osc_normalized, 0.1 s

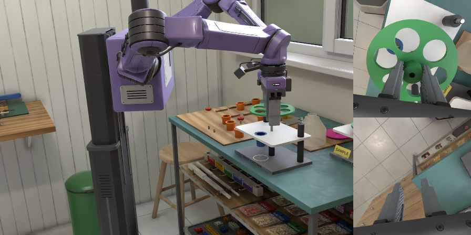R 455 -355 266, 0 0 -100, -6 100 0, 32. L 491 -10 209, 0 0 -100, 77 64 0, 31. Base. Camera 324 -1486 634, -11 95 -30, 99 10 -7

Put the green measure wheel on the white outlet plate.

[0.000, 0.000, 0.000, 0.000, 0.000, 0.000, 0.32, 0.004, 0.002, -0.065, 0.000, 0.000, 0.000, 1.00, 0.000, 0.000, 0.000]
